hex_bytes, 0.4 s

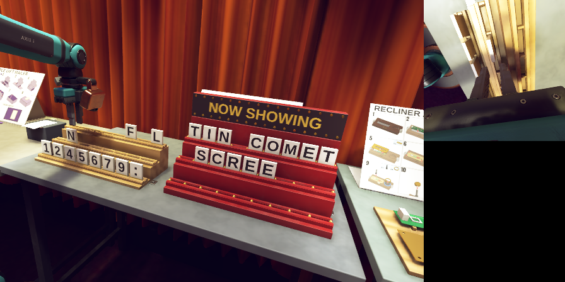R -469 254 841, 1 100 0, 33 0 95, 20. Camera 400, 3 32 95, 100 -9 0

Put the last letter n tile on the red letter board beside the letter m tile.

8897FC9AF800800800D18
